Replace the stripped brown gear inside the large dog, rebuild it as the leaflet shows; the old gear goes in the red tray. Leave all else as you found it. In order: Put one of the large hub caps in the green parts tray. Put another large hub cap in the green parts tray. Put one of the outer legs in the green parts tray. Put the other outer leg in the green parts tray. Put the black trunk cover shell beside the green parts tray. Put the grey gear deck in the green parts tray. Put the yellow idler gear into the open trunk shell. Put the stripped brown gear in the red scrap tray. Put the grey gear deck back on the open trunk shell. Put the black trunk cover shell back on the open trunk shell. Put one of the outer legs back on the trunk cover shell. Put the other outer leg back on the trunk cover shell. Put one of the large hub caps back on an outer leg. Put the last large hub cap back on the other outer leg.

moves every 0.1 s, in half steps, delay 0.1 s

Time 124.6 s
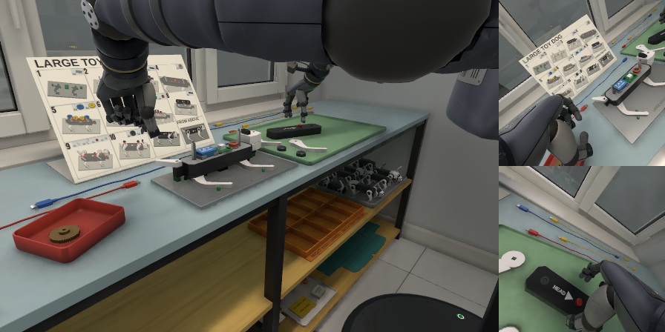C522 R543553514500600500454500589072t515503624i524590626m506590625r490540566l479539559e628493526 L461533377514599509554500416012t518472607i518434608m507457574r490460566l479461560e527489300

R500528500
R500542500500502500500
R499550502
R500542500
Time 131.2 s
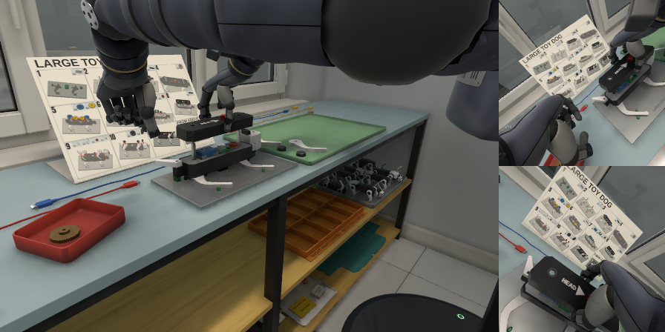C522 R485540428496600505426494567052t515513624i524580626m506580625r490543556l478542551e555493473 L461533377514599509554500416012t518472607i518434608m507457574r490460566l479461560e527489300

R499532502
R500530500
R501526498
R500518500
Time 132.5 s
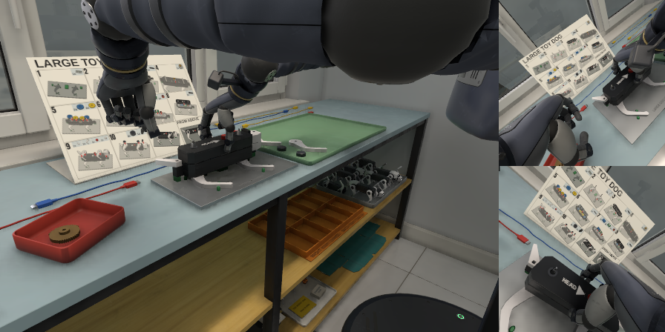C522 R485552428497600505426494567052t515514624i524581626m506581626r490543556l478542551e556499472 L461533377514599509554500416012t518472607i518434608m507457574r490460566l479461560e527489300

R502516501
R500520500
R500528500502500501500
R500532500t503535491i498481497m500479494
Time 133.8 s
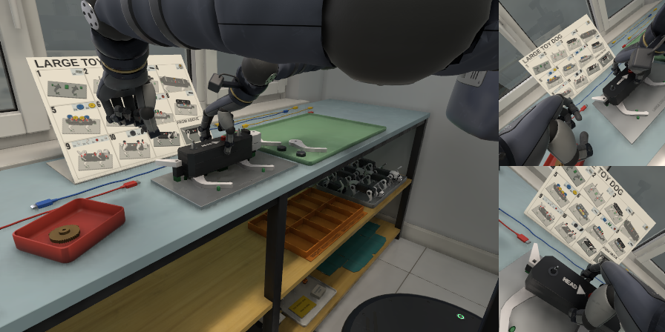C522 R485553428496600505426494567051t515514624i524581625m506581625r490543556l478542551e556500472 L461533377514599509554500416012t518472607i518434608m507457574r490460566l479461560e527489300

R500494500t503538490i498481497m499480495
R502494501 L502498501
R502494501t503536491i499483497m500482495
Rt502534492i499483498 L502500501
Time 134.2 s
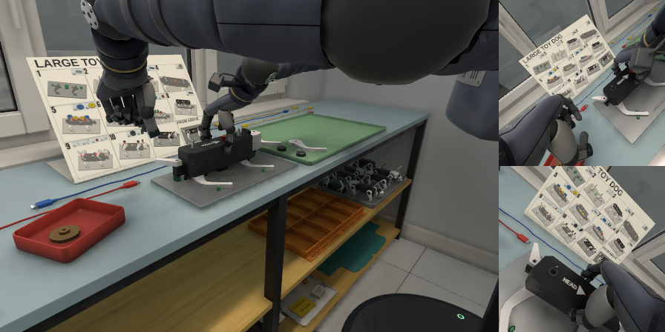C522 R485553428496600505426494567052t515514624i523581625m506581625r490543556l478542551e556500473 L461533377514599509554500416012t518472607i518434608m507457574r490460566l479461560e527489300

Rt502532493i499484498m500483496
Ri499485498m499484496
R501498498t502531493 L501500498
R501502498
Rt501516498i499493499m500492498
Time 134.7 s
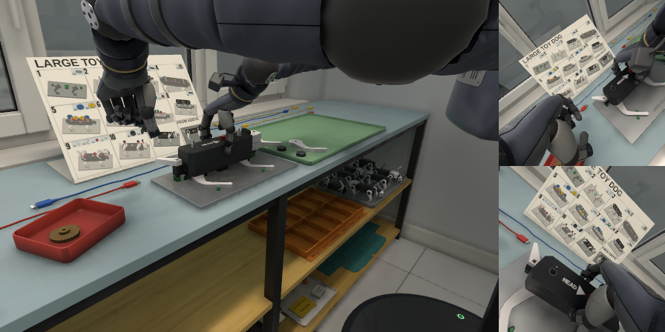C522 R485553428496600505426493567052t515514624i524581625m506581625r490543556l478542551e556500473 L461533377514599509554500416012t518472607i518434608m507457574r490460566l479461560e527489300

R500502500t500499500i500499500m501500500
Rt500498500i500501500m500501500
Rt500498500i500503500m500502500
R501500498t500497500i500504500m500503500
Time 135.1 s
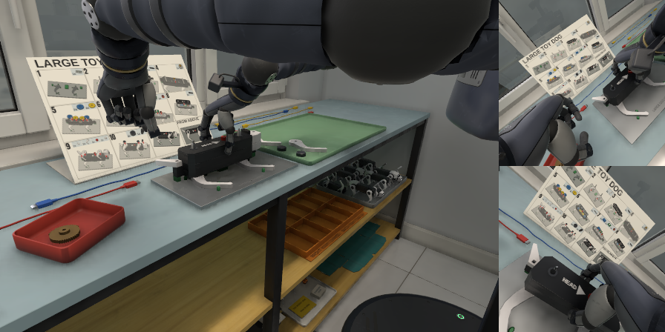C522 R485553428496600505426494567056t515511624i524582625m506582626r490543556l478542551e556500472 L461533377514599509554500416012t518472607i518434608m507457574r490460566l479461560e527489300

Rt500491500i500507500m500508500r500499502l500499501
Rt500491500i500508500m500510500r500500504l500499503
Rt500495500i500504500m500505500r500499504l500499503
Rr500497504l501499505
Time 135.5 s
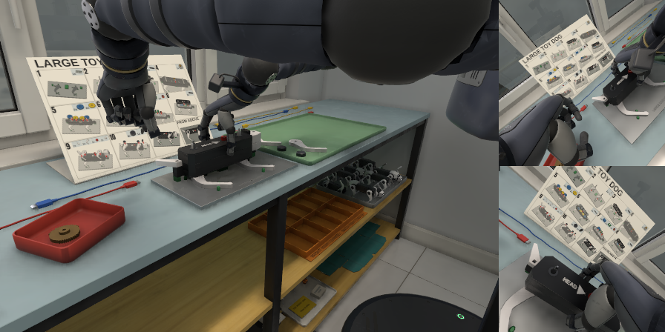C522 R485553428496600505426493567073t515503624i524590625m506591626r490542559l478541553e556500472 L462533377514599509554500416012t518472607i518434608m507457574r490460566l479461560e527489300

Rr500497504
R500494500t500501500m500499500r500498504l500500503
R502482501r500500502l500500502
R502462501r500500502
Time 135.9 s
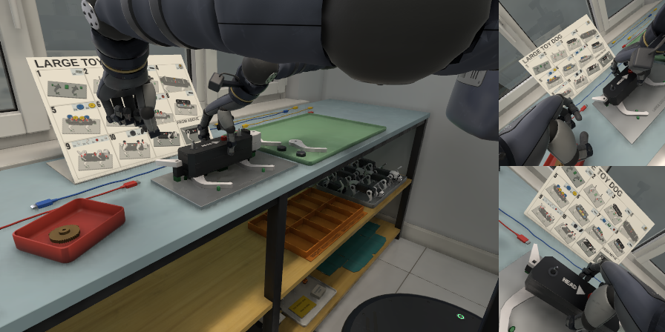C522 R485552428496600505426493567073t515503624i524590625m506591626r490539564l478540558e556500472 L461533377514599509554500416012t518472607i518434608m507457574r490460566l479461560e527489300

R502442504r500501501e498464509
R504436511r500501501l501500501
R506448521r500501501
R508468525498496499500t500505500i500495500m500495500r500500501l500499501
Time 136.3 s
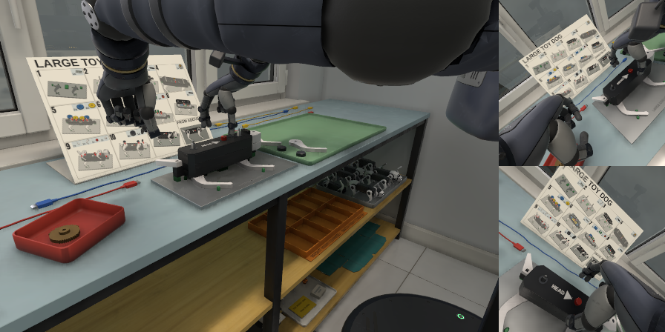C522 R486541430496600505426493567072t515503624i524590625m506591626r490540565l479540559e556494474 L462533377514599509554500416012t518472607i518434608m507457574r490460566l479461560e527489300

R509484523498490499500
R512492532500482500500t500505500i500495500m500495500
R516494546501476498500t500505500i500496500m500496500
R522496566500472497500t500511500i500495500m500494499r500500499l501500499
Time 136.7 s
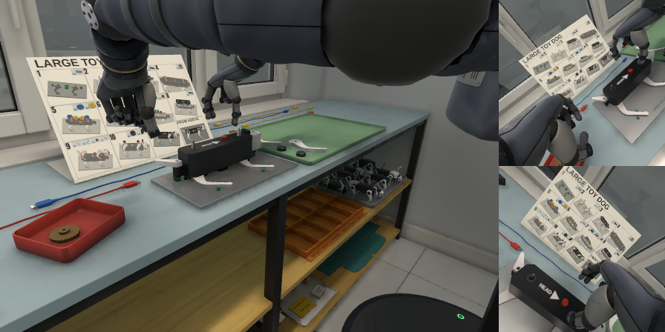C522 R488537436496600505419494559062t515508624i524585625m506585626r490540566l478539560e559492482 L461533377514599510554500416012t518472607i518434608m507457574r490460566l479461560e527489300

R529498583497468497500t500502500i500498500m500498500r500501500l501500500e563494589
R533500594498466499500t500512499i499493500m500493499r500500499l500500499e578494593
R534500598500464497500t500497500i500501500m500501500r500500501l500500501e585496586
R534502592498464496500e585496576
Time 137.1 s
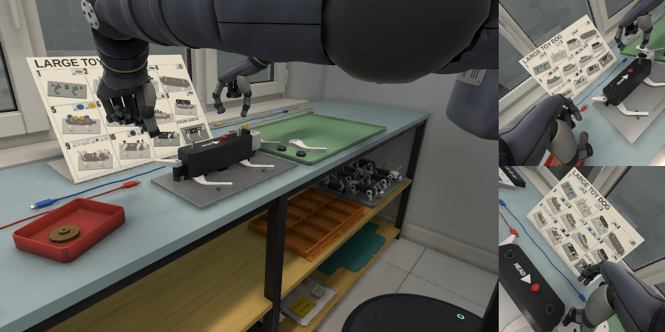C522 R494537454496600504408495538046t515518624i523579626m506579625r490540566l479539559e572491500 L461533377514599509554500416012t518472607i518434608m507457574r490460566l479461560e527489300

R531504587498464499500e584498564 Le499496502
R526508575498466499500i500501500
R520508562498468499500
R516514548500474497500
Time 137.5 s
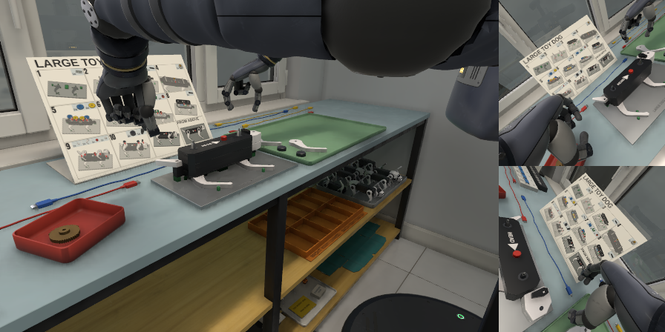C522 R500538472497600502401497512055t515512624i524582625m506582625r490540567l479539560e589490515 L461533377514599509554500416012t518472607i518434608m507457574r490460566l479461560e527488300

R511512536498482499500
R513518535498484499500 L498500499
R518526547500480500500
R522542561501476498500
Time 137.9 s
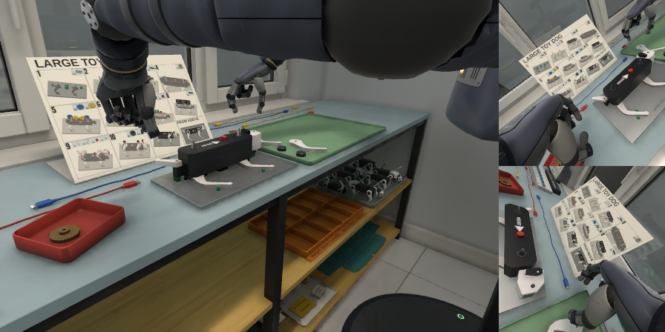C522 R502541481498600501400498497055t515512624i524582625m506582625r490540567l479539560e598492519 L461533377514599509554500416012t518472607i518434608m507457574r490460566l479461560e527488300

R524556568500470497500
R520564562498470499500
R515556547498474499500
R511542530500480500500
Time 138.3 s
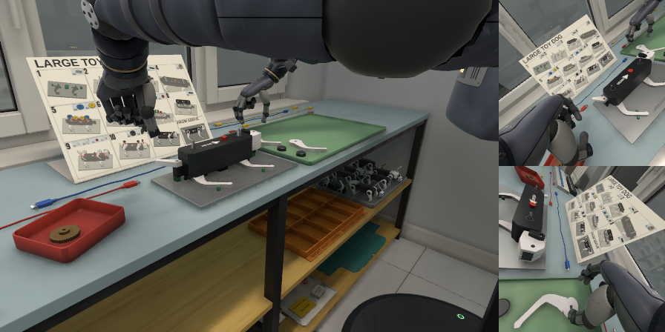C522 R507554494499600500403500476055t515512624i524582625m506582625r490540567l479539560e606495522 L461533377514599509554500416012t518472607i518434608m507457574r490460566l479461560e527488300

R507526519500486500500e500504500
R504514511
R502506504500498500500
R502504501
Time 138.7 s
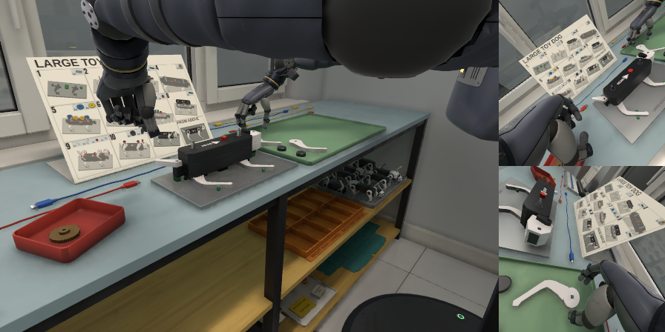C522 R508559498500600500405500468055t515512624i524582625m506582625r490540567l479539560e607497522 L461533377514599509554500416012t518472607i518434608m507457574r490460566l479461560e527488300

hold
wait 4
R500504500500502500500
R500510500500506500500
R501516498500510500500
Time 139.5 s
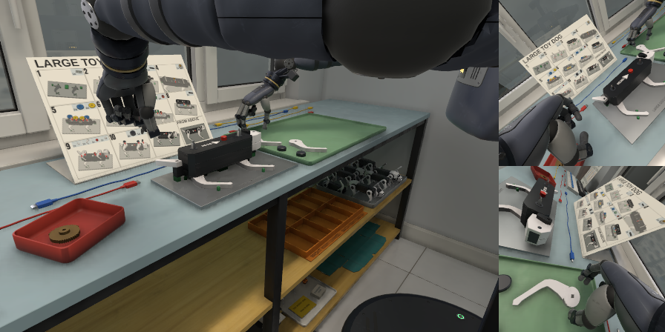C522 R508559498500600500405500468055t515512624i524582625m506582625r490540567l479539560e607497522 L461533377514599509554500416012t518472607i518434608m507457574r490460566l479461560e527488300

R500520497500512500500
R500524500
R500524500500504500500
R500522500
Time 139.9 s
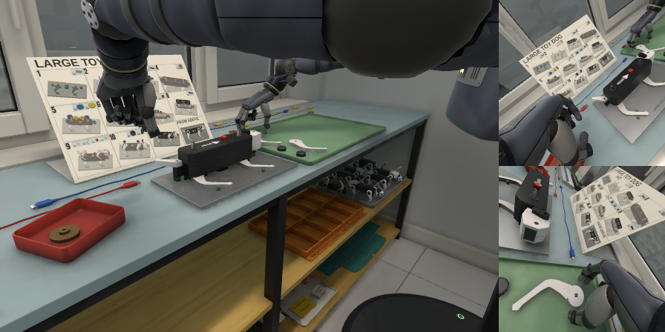C522 R508563498500600500403500475055t515512624i524582625m506582625r490540567l479539560e607499522 L461533377514599509554500416012t518472607i518434608m507457574r490460566l479461560e527488300

R500516500
R500508500
hold
Rt500504500i500496500m500496500
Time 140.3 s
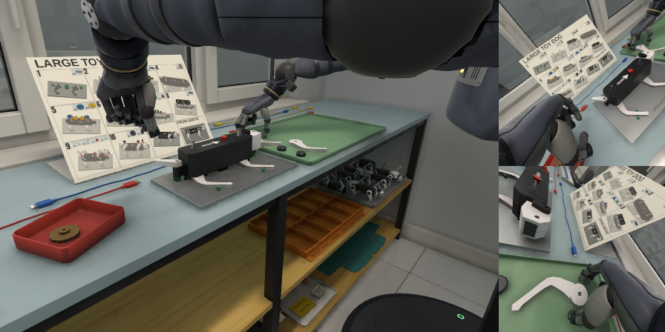C522 R508566498500600500403500476055t515512624i524582625m506582625r490540567l479539560e607500522 L461533377514599509554500416012t518472607i518434608m507457574r490460566l479461560e527488300

Rt500512500i500488500m500488500
hold
Rt500502500i500499500m499500500r500500499l500500499
Rt500511498i500497499m500497499r500500498l500500498
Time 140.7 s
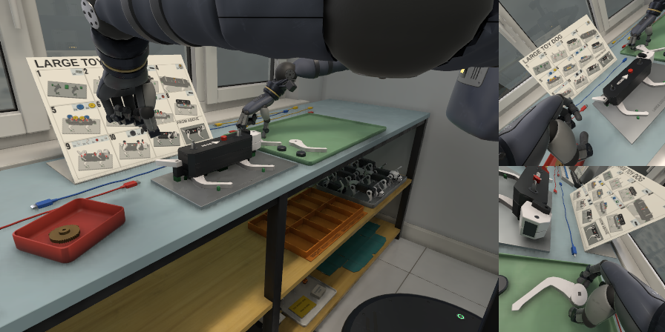C522 R508566498500600500403500476041t515516625i524573626m506572625r490540567l479539560e607500522 L462533377514599509554500416012t518472607i518434608m507457574r490460566l479461560e527488300

R498506499t501519496i499493498m500492498r500500497l501500497
R498504499500500500500t501525495i499489498m500488497r500500497
R500494500r500500497l501501497
R500478500t502522495i499490498r500500497
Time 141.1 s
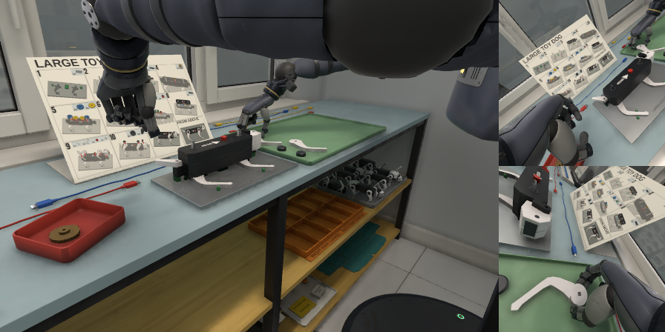C522 R508566498500600500403500476035t515520624i524572625m506570625r490540564l479539557e606500521 L462533377514599509554500416012t518472607i518434608m507457574r490460566l479461560e527488300

R500458500m500490497r500500497l500500498
R500446500t501514497i499493499m500493498r500500497l500500498
R501454498l500500498
R500470500r500501497l500501498
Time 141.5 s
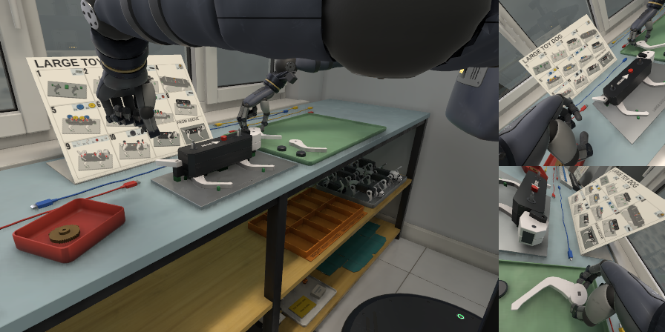C522 R508559498500600500403500476035t515521624i524572625m506571625r490540560l479540554e607497522 L461533377514599509554500416012t518472607i518434608m507457574r490460566l479461560e527488300

R499486502l500501498 L500500503
R500496500
Rr499501499l500501499
hold
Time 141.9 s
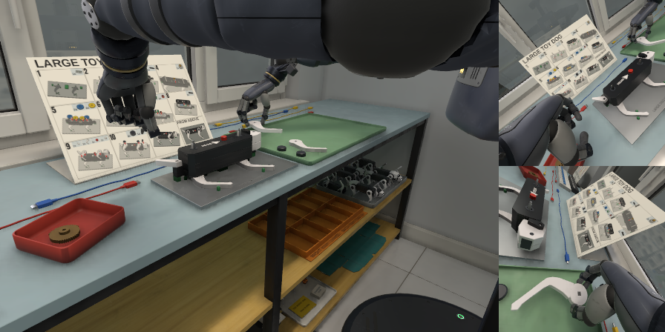C522 R508555498500600500403500476035t515521624i524572625m506571625r490541557l479541552e608496523 L461533377514599509554500416012t518472607i518434608m507457574r490460566l479461560e526488300

R501498498
R498492490r500501499l500501499 L500500497
R494482476
R489466454500498500500e480482496
R486452433500496500500
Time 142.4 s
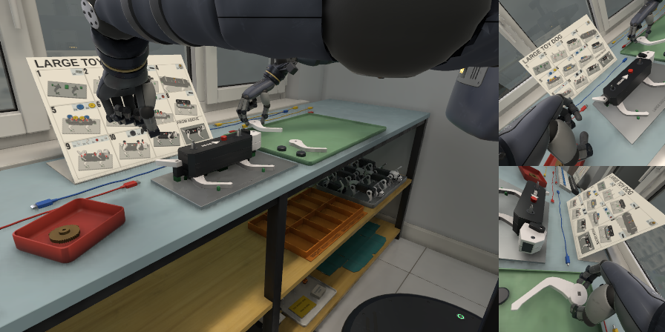C522 R507553496500600500403500476035t515521624i524572625m506571625r490542556l478542551e607496522 L461533377514599509554500416012t518472607i518434608m507457574r490460566l479461560e527488300

R482448413499496502500
R481454402499496502500
R479464395499494502500
R479472392e441492473
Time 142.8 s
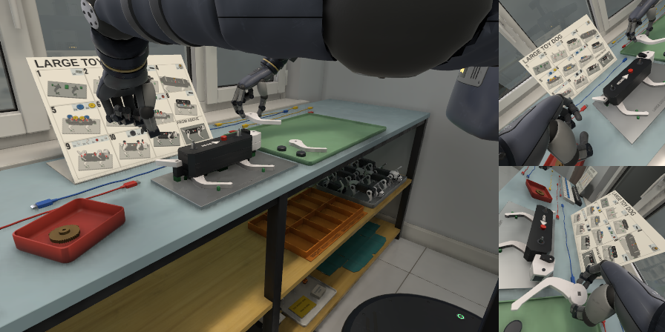C522 R504543478499600500404499473035t515521624i524572625m506571625r490542556l478542551e600492520 L461533377514599509554500416012t518472607i518434608m507457574r490460566l479461560e527488300

R478482391497496500500e439494469
R479492395497494500500e435494462
R482498408
R486500424499498502500
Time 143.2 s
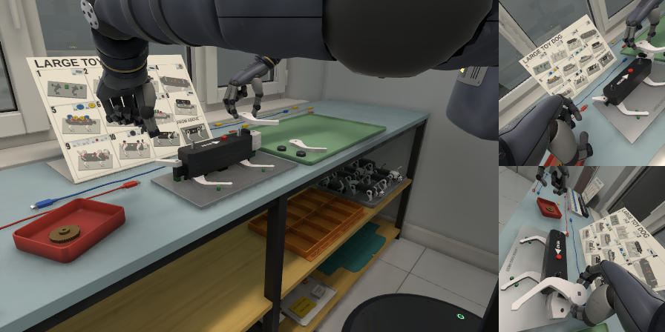C522 R500539455499600498405498469035t515521624i524572625m506571625r490542556l478542551e587491513 L461533377514599509554500416012t518472607i518434608m507457574r490460566l479461560e527488300

R490500450499498502500
R495500472
R498500487
R500500494
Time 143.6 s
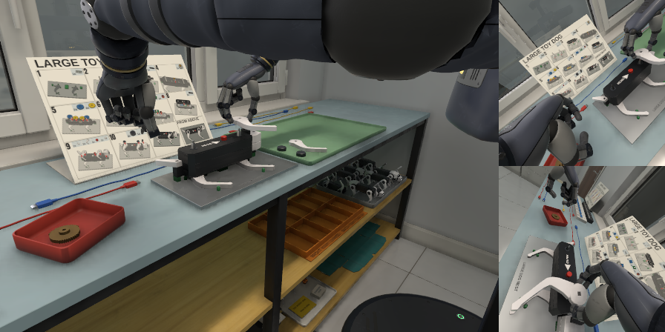C522 R498539443499600498405498468035t515521624i524572625m506571625r490542556l478542551e580491508 L461533377514599509554500416012t518472607i518434608m507457574r490460566l479461560e527489300

hold
hold
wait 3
R499508502
R500516503500498500500
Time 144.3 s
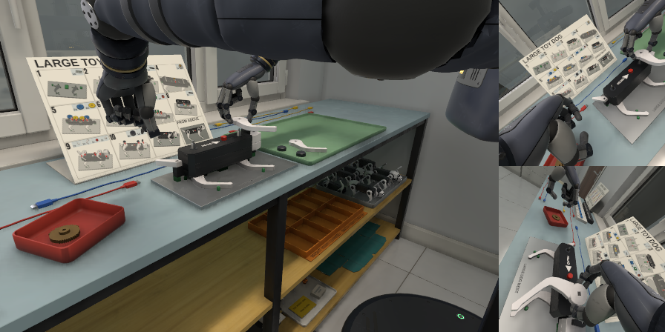C522 R497539442498600498405498468035t515521624i524572625m506571625r490542556l478542551e579492507 L461533377514599509554500416012t518472607i518434608m507457574r490460566l479461560e527489300

R500520503
R499520502499500502500
R500520500
R500518500
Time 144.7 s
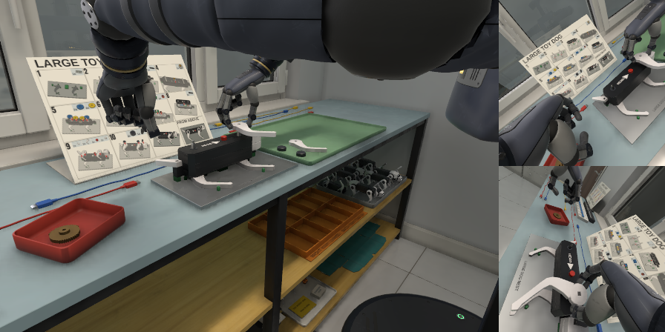C522 R497543442498600497405497468035t515521624i524572625m506571625r490542556l478542551e580494507 L461533377514599509554500416012t518472607i518434608m507457574r490460566l479461560e527489300

R500516500
R500514500
hold
hold
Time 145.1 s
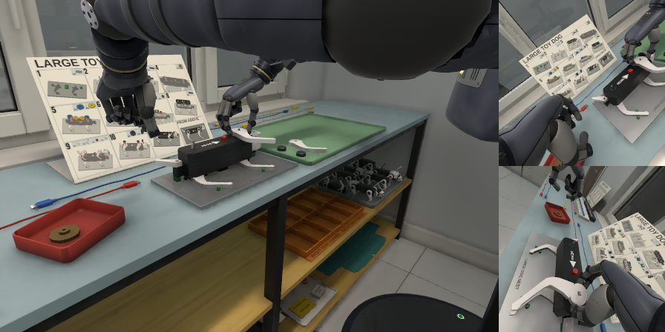C522 R497547442498600497405497468035t515521624i524572625m506571625r490542556l478542551e580496507 L461533377514599509554500416012t518472607i518434608m507457574r490460566l479461560e527489300

hold
Rt501507499i500496499m500497499
Rt500499500i500499500m500499500
Rt500499500i500502500m500501500
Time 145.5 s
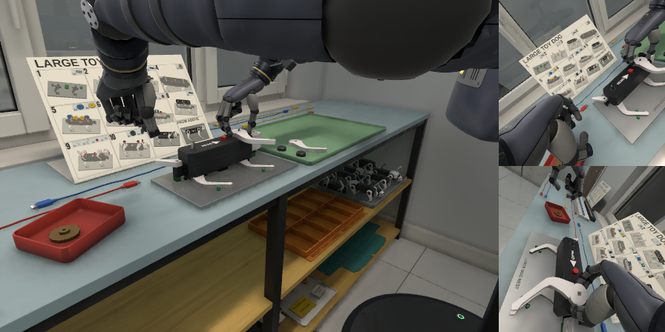C522 R497547442498600497405497468036t515520624i524572625m506571625r490542556l478542551e580496507 L461533377514599509554500416012t518472607i518434608m507457574r490460566l479461560e527489300

Rt500498500i500503500m500503500
Rt500497500i500504500m500504500
Rt500492500i500508500m500509500r500499502l500499501
Rt500493500m500508500r500497503l501497503
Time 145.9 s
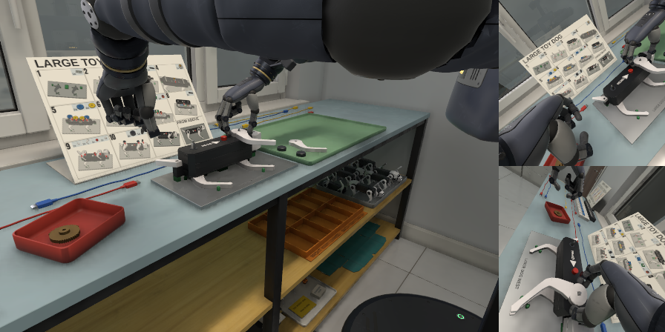C522 R497547442498600497405497468043t515517624i524576625m506575625r490542556l478542551e580496507 L461533377514599509554500416012t518472607i518434608m507457574r490460566l479461560e527489300

Rr500499506l501497504
Rm500502500r500500504l501499505
Rr500500503l500500503
R500494500r500500502l500500502
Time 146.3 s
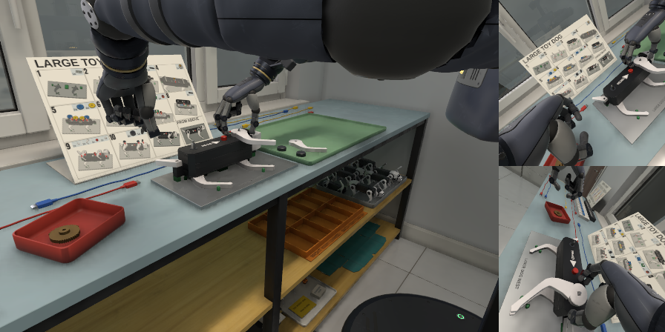C522 R497547443498600497405497468055t515511624i524582625m506582625r490540562l479539556e580496507 L461533377514599509554500416012t518472607i518434608m507457574r490460566l479461560e527489300

R500482500r500500502l500500502
R502464501r500500502
R506448505r500500502l500500502
R518450516r500500502
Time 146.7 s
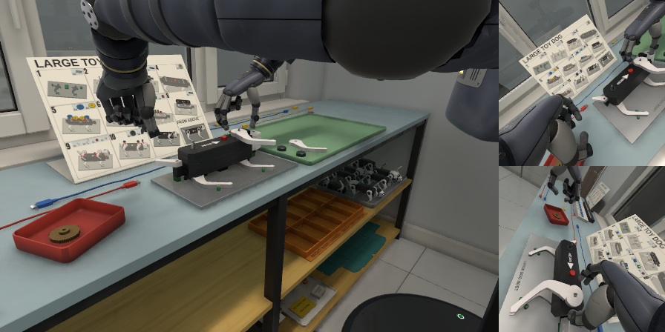C522 R497542443498600497405497468056t515511624i524582625m506582625r490540564l478539558e580494508 L461533377514599509554500416012t518472607i518434608m507457574r490460566l479461560e527489300

R538470533501500498500e536478528
R555490553l501500501e561486542
R572502567e580494548
R579512573501500498500
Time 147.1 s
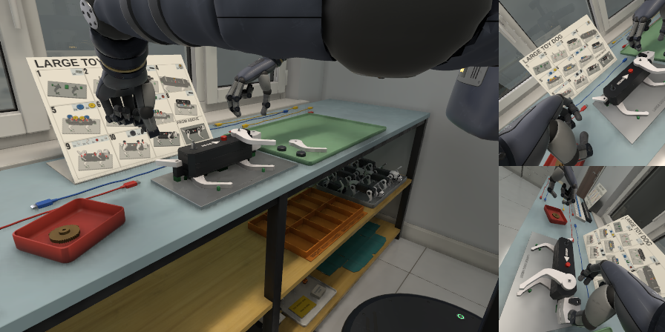C522 R506536451498600498405498468056t515511624i524582625m506582625r490540566l479539560e588490514 L461533377514599510554500416012t518472607i518434608m507457574r490460566l479461560e527488300

R579522573
R576532571
R573542568501500498500
R570550566503500497500
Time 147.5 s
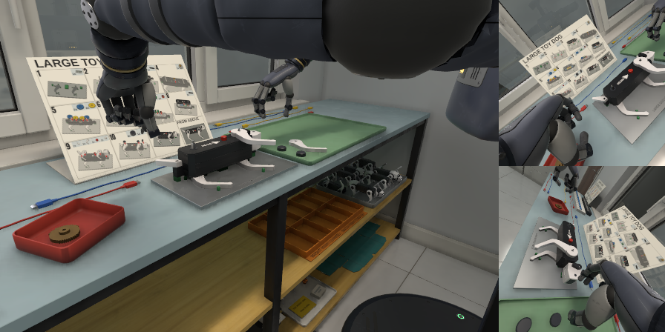C522 R523542468498600499405498468056t515511624i524582625m506582625r490540566l479539560e609491523 L461533377514599509554500416012t518472607i518434608m507457574r490460566l479461560e527488300

R566558562
R557558554
R547552543501500498500
R535540533
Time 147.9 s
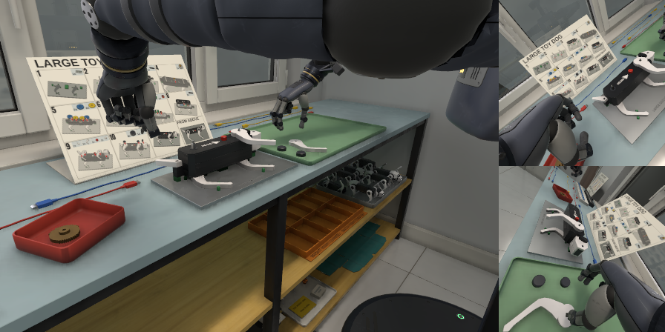C522 R536554480499600500405499468056t515511624i524582625m506582625r490540566l479539560e627492527 L461533377514599509554500416012t518472607i518434608m507457574r490460566l479461560e527488300

R520524520
R509512511
R505504504
R503502503
